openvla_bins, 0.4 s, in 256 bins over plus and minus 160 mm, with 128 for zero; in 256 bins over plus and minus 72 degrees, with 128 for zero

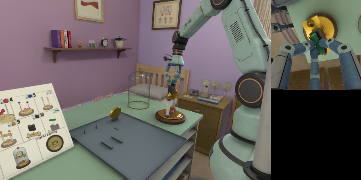R 222 -55 982, -16 99 6, -8 -7 99, 8, tips 0 -11 145, 14 9 147, -10 2 144. Base. Camera 1298, 3 -96 -27

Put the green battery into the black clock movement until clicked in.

129 133 132 128 128 128 0 128 128 128 128 128 128 128 128 128 128 128 128
